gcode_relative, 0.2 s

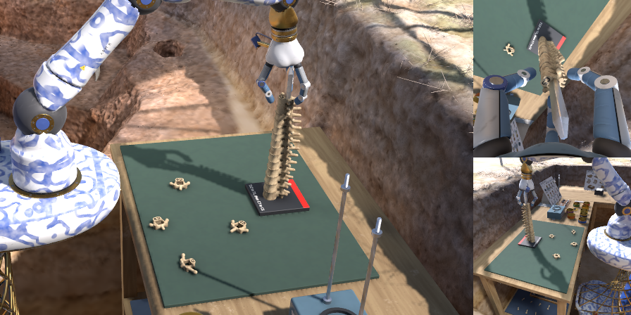R 634 46 313, 13 0 -99, 99 2 13, 57, tips 0 -37 146, 31 18 146, -31 18 145. Base. Camera 47 -1475 1110, 25 82 -52, 96 -26 6

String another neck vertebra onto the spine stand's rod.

G91 G1 X0.0 Y0.0 Z0.0 A0.0 B0.0 C0.0 S67.6
M100 (thumb) 0.0 -1.4 -0.3
M100 (index) 1.2 0.4 -0.1
M100 (middle) -1.2 0.4 0.0
